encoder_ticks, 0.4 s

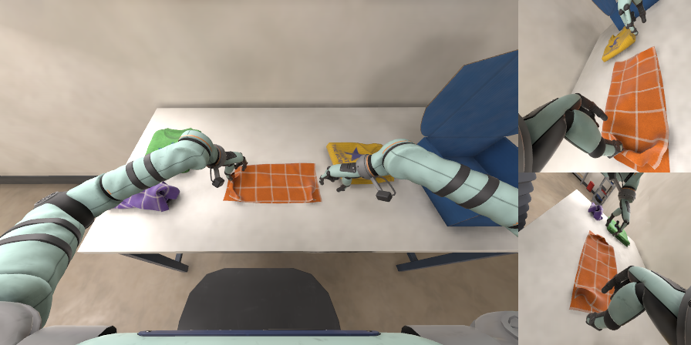R joints 33 73 -36 120 99 -60 -2, 415 -228 90, 0 0 -100, 47 88 0, 26, tips 12 13 105, 13 65 105, 5 37 62. L joints 50 44 -48 115 71 -81 46, 463 71 92, 0 1 -100, -70 71 0, 26, tips 13 -13 104, 13 -66 105, 5 -36 62. Torso joints 249. Base. Head 0 48. Camera 132 -2 565, 58 0 -82, 0 -100 0
2418,2884,1637,3411,3179,1363,2029,26,12,13,105,13,65,105,5,37,62,2612,2553,1507,3357,2860,1132,2576,26,13,-13,104,13,-66,105,5,-36,62,249,0,0,2048,2048,2593

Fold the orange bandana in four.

2443,2852,1609,3449,3116,1346,2119,25,13,13,105,13,65,105,5,37,62,2612,2554,1508,3357,2860,1132,2576,26,13,-13,104,13,-66,105,5,-36,62,249,8,-28,2048,2048,2593
